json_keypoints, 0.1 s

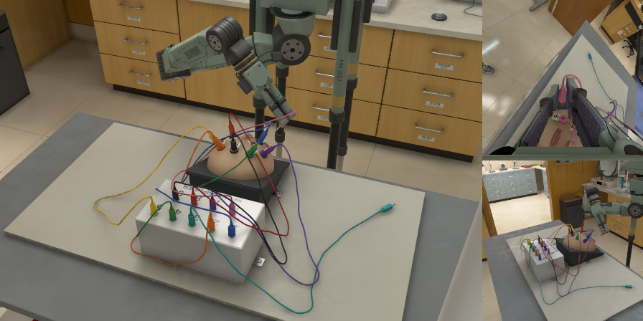R 570 90 158, 8 67 -74, 75 46 49, 12. Base. Camera 1649 409 896, -73 -30 -62, -37 93 -2
{"arm": {"points": [561.4, 9.4, 247.1, 558.4, 82.2, 150.5, 582.4, 96.9, 166.2]}, "base": [0.0, 0.0, 0.000]}

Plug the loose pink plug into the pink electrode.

{"arm": {"points": [574.9, 2.0, 234.6, 576.5, 78.4, 141.5, 591.1, 87.6, 151.5]}}
